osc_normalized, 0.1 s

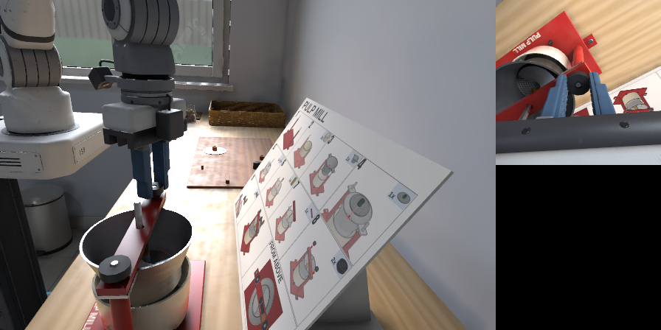R 432 -359 1019, 0 0 -100, 43 90 0, 25. Base. Camera 541 -743 1202, 7 93 -36, 100 -5 6

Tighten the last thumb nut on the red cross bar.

[0.000, 0.000, 0.000, 0.004, -0.003, -0.010, 1.00, 0.000, 0.000, 0.000]
